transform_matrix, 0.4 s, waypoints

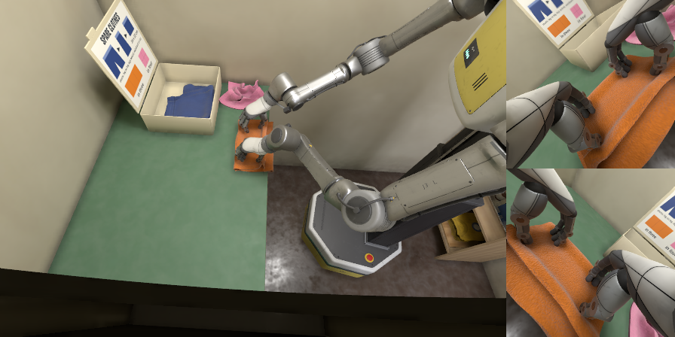R 662 -70 807, 3 2 -100, 88 48 3, 42, tips 14 22 134, 25 80 136, 7 79 135, -11 80 131. L 633 77 806, 3 0 -100, -100 9 -3, 41, tips 14 -22 134, 25 -79 135, 7 -79 135, -11 -81 131. Base. Camera 520 609 1654, 10 -49 -87, -97 -25 3
right matrix: -0.478 0.878 0.027 0.662 0.878 0.478 0.016 -0.070 0.001 0.031 -1.000 0.807; gripper: 0.042; thumb: 0.014 0.022 0.134; index: 0.025 0.080 0.136; middle: 0.007 0.079 0.135; ring: -0.011 0.080 0.131
left matrix: -0.094 -0.995 0.030 0.633 -0.996 0.094 -0.001 0.077 -0.002 -0.029 -1.000 0.806; gripper: 0.041; thumb: 0.014 -0.022 0.134; index: 0.025 -0.079 0.135; middle: 0.007 -0.079 0.135; ring: -0.011 -0.081 0.131
base: 0.000 0.000 0.000

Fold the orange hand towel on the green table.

right matrix: -0.478 0.878 0.017 0.643 0.878 0.478 0.008 -0.075 -0.001 0.018 -1.000 0.805; gripper: 0.043; thumb: 0.014 0.019 0.134; index: 0.025 0.079 0.135; middle: 0.006 0.079 0.135
left matrix: -0.094 -0.995 0.023 0.614 -0.996 0.094 -0.001 0.073 -0.002 -0.023 -1.000 0.805; gripper: 0.043; thumb: 0.013 -0.020 0.134; index: 0.024 -0.079 0.135
